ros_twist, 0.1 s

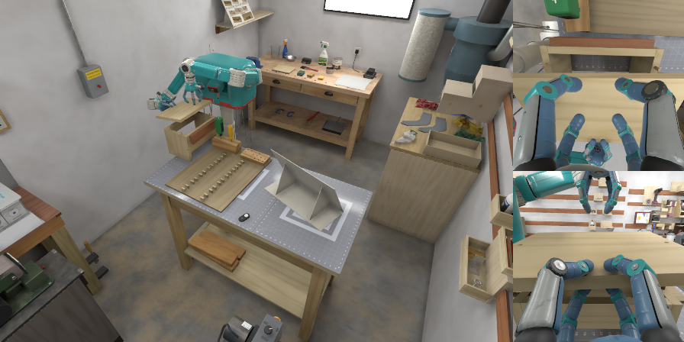R 408 -130 1226, 2 99 15, 73 9 -68, 22, tips 0 -17 122, 18 0 123, 0 18 123, -18 0 122. L 408 56 1320, -2 -1 -100, 70 72 -2, 55, tips 0 35 123, 34 0 123, 0 -34 123, -34 0 123. Base. Camera 1642 1236 2123, -67 -39 -63, -51 86 0

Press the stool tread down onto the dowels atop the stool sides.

right_twist: {linear: {x: 0.002, y: -0.002, z: -0.024}, angular: {x: -0.02, y: 0.06, z: 0.00}}
right_gripper: {position: 0.006}
right_thumb: {thumb_x: 0.000, thumb_y: 0.000, thumb_z: 0.000}
right_index: {index_x: 0.000, index_y: 0.000, index_z: 0.000}
right_middle: {middle_x: 0.000, middle_y: 0.000, middle_z: 0.000}
right_ring: {ring_x: 0.000, ring_y: 0.000, ring_z: 0.000}
left_twist: {linear: {x: 0.002, y: -0.005, z: -0.002}, angular: {x: 0.03, y: -0.04, z: -0.03}}
left_gripper: {position: 0.056}
left_thumb: {thumb_x: 0.000, thumb_y: 0.000, thumb_z: 0.000}
left_index: {index_x: 0.000, index_y: 0.000, index_z: 0.000}
left_middle: {middle_x: 0.000, middle_y: 0.000, middle_z: 0.000}
left_ring: {ring_x: 0.000, ring_y: 0.000, ring_z: 0.000}
cmd_vel: {linear: {x: 0.000, y: 0.000}, angular: {z: 0.00}}
